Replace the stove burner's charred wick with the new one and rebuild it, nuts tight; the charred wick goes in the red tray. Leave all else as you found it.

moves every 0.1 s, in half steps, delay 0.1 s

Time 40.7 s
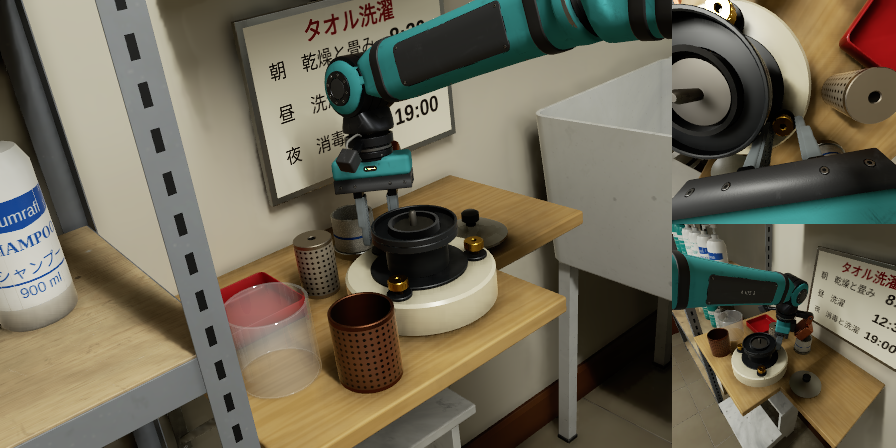C524 R501615486498599486401500515031

R498498498500380500500
R496498498500368500500
R497498497500366500500
R497498497500366500500
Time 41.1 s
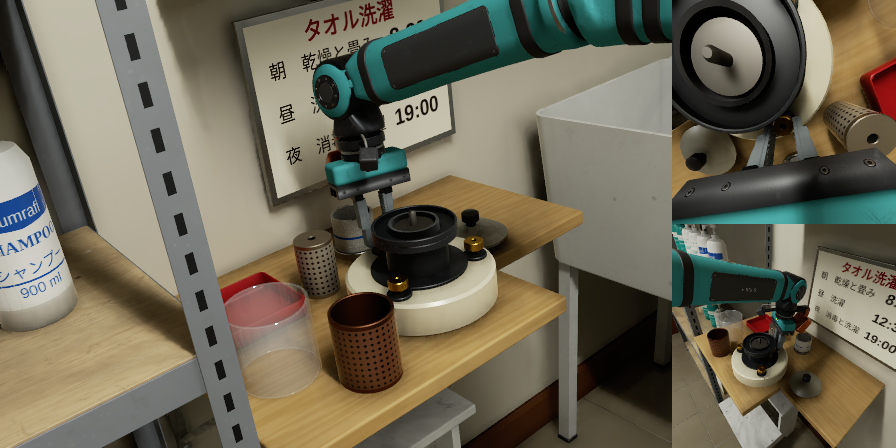C524 R500615486506599487409500459025

R498498496500366500500
R499498496500372500500
R500498496500410500500
R499498498498460501510
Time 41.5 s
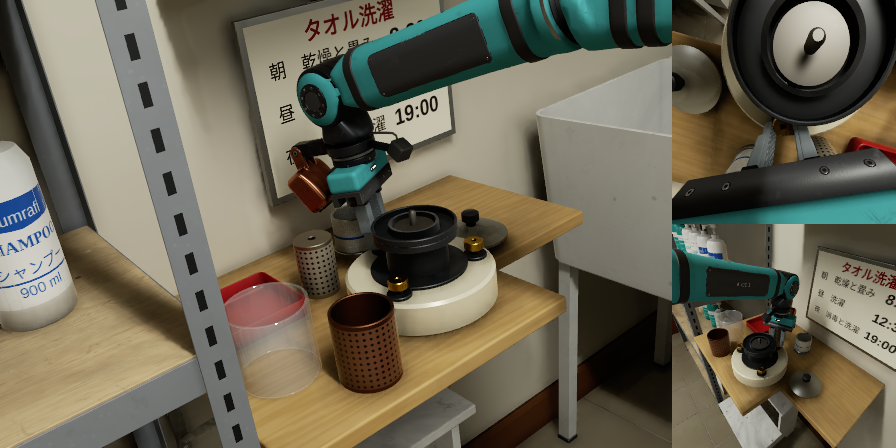C524 R500615485513599496465501406025

R502498500500530500506
R502498502500584500500
R505498503500618500500
R505496502500632500500
